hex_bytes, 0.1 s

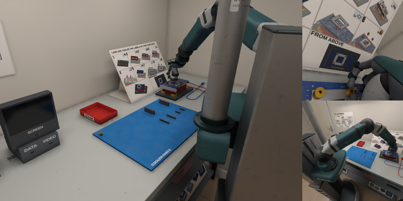R 140 411 1156, 0 100 0, -26 0 97, 0, tips 11 35 107, 25 54 109, 7 44 71. Base. Camera 478, 1 43 90, 100 -2 0

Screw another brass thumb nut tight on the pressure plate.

800800800800800800FFF81A7F97F6800800800800800800800800800
